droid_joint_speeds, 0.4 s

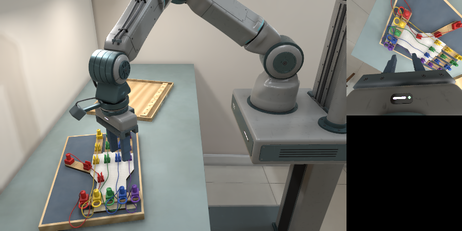R joints 7 52 57 96 -50 61 22, 530 272 147, 1 0 -100, 70 -72 1, 43. Torso joints 573. Base. Camera 389 839 569, 1 -87 -49, -100 0 -1

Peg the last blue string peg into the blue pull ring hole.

[0.29, -0.33, 0.06, 0.09, 0.30, 0.07, 0.51, 0.39, -0.002, 0.000, 0.000, 0.000]
